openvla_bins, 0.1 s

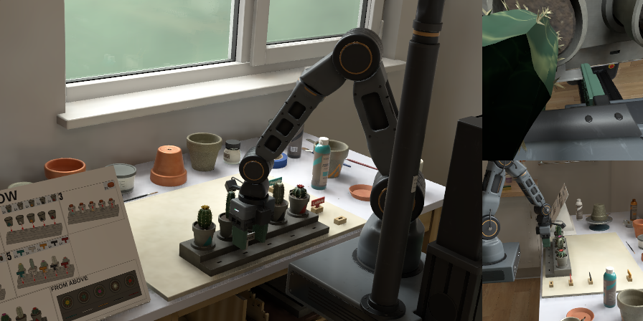R 19 183 1715, -9 92 38, 74 -19 64, 51. Base. Camera 846, 7 -93 -35

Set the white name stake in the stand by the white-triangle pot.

128 129 128 128 128 128 112 128 128 128
